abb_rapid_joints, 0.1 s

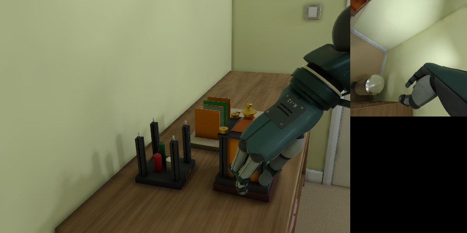R joints 56 -7 137 8 -31, 289 -349 1086, -18 -29 -94, 85 -53 0, 12, tips 15 27 124, 15 66 126, 6 43 74. Torso joints 662. Base. Camera 671 -239 1353, -79 -48 -38, -50 86 -6
MoveAbsJ [56.2,-7.0,137.2,8.3,-31.0], vmax, fine, tool0;
g_MoveTo 12.2;
Set_thumb [15.2,27.4,124.1];
Set_index [15.3,66.0,125.7];
Set_middle [6.3,43.3,74.0];
Set_torso [662.2];
Set_base [0.0,0.0,0.0];

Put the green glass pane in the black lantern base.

MoveAbsJ [56.3,-7.0,137.2,8.4,-31.1], vmax, fine, tool0;
g_MoveTo 12.7;
Set_thumb [14.6,26.7,124.5];
Set_index [14.9,65.9,125.9];
Set_middle [6.3,43.3,74.1];
Set_base [-0.3,0.0,-4.7];
